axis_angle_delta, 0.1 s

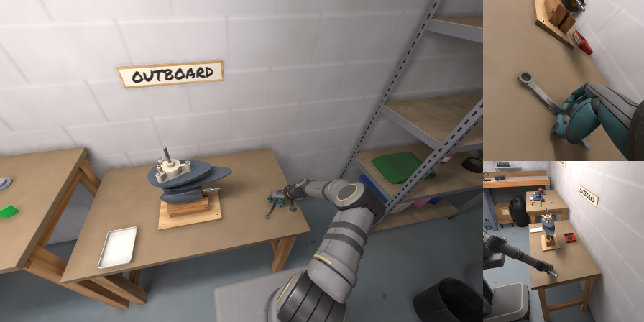R 513 -132 -1, 0 0 -100, 71 71 0, 3, tips 15 27 90, 15 48 92, 6 37 55. Base. Head -12 44. Camera 20 141 816, 70 -15 -69, -21 -98 0

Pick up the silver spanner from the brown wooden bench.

position: 0.0 0.0 0.0; gripper: 0.2; middle: 0.0 0.0 0.0
base: 0.0 0.0 0.0
head: 0.1 0.0
